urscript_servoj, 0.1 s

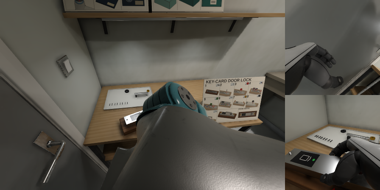R joints -47 -1 66 118 94 -55 -4, 150 -486 889, 55 45 -70, 63 -78 0, 53, tips 16 12 124, 23 81 125, 7 81 125. L joints -42 -1 36 85 123 -81 -48, 117 267 790, 34 -92 -18, -94 -35 -1, 38, tips 15 -20 124, 21 -74 125, 4 -74 125. Torso joints 331. Base. Head -76 40. Camera 80 -82 1396, 19 -74 -65, -97 -25 0
servoj([-0.8252, -0.0173, 1.1444, 2.0621, 1.6474, -0.9519, -0.0707]) # right
rq_move(113) # right
set_thumb([0.016, 0.012, 0.124]) # right
set_index([0.023, 0.081, 0.125]) # right
set_middle([0.007, 0.081, 0.125]) # right
servoj([-0.7404, -0.0196, 0.6324, 1.4815, 2.1541, -1.4069, -0.8355]) # left
rq_move(153) # left
set_thumb([0.015, -0.020, 0.124]) # left
set_index([0.021, -0.074, 0.125]) # left
set_middle([0.004, -0.074, 0.125]) # left
set_torso([0.331])
set_base([0.000, 0.000, 0.0000])
set_head([-1.3209, 0.7066])

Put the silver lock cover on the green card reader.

servoj([-0.8226, -0.0096, 1.1386, 2.0721, 1.6329, -0.9457, -0.0489]) # right
rq_move(152) # right
set_thumb([0.018, 0.047, 0.115]) # right
set_index([0.022, 0.063, 0.123]) # right
set_middle([0.006, 0.065, 0.121]) # right
servoj([-0.7400, -0.0194, 0.6320, 1.4827, 2.1535, -1.4055, -0.8340]) # left
rq_move(152) # left
set_thumb([0.015, -0.019, 0.124]) # left
